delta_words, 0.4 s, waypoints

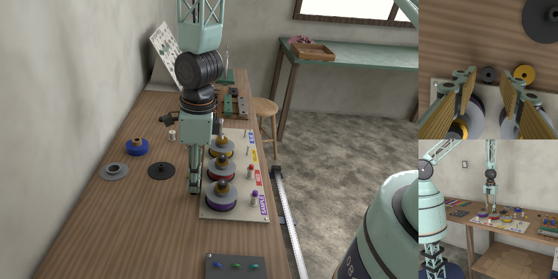R -10 559 637, 0 100 0, 3 0 100, 42. Base. Camera 610, 3 55 84, 100 -6 0

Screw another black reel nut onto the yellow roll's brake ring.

R down 24 tipaway 0 B500500500
